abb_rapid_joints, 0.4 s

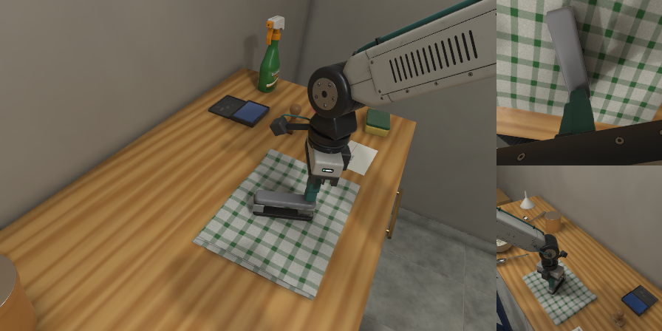R joints -20 14 115 0 50 -49, 707 145 63, 0 0 -100, 94 -35 0, 0. Camera 286 452 516, 72 -29 -62, -30 -95 10
MoveAbsJ [-20.4,14.0,115.4,-0.1,50.5,-49.2], vmax, fine, tool0;
g_MoveTo 0.0;

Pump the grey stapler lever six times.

MoveAbsJ [-20.4,15.7,116.5,-0.2,47.8,-49.2], vmax, fine, tool0;
g_MoveTo 0.5;
